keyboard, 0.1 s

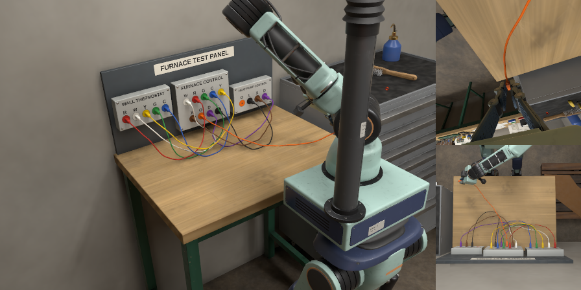R 370 681 1319, 50 83 26, -46 -1 89, 11. Base. Camera 785, -3 48 88, 100 6 0

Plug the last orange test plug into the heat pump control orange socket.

> a11 r9 w9 q4 x11
